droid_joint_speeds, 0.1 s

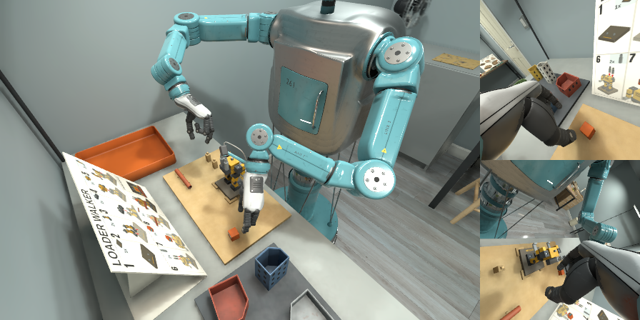R joints 101 40 -102 94 127 -54 -84, 483 -97 1004, 25 14 -96, -47 89 1, 25, tips 15 19 124, 15 75 125, 6 44 74. L joints 49 25 -53 106 8 -112 111, 527 184 916, 23 -13 -96, -48 -88 0, 33, tips 15 -14 124, 15 -80 126, 6 -43 74. Torso joints 324. Base. Camera 736 489 1465, -42 -61 -67, -80 60 -4

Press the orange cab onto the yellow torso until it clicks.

[0.12, 0.23, -0.26, 0.00, -0.04, 0.15, 0.51, 0.74, 0.000, 0.000, 0.000, 0.000, 0.000, 0.000, 0.000, 0.000, 0.000, 0.91, -0.09, -1.13, -0.73, 1.11, -0.08, 1.45, 0.66, 0.000, 0.000, 0.000, 0.000, 0.000, 0.000, 0.000, 0.000, 0.000, -0.001, 0.000, 0.000, 0.00]
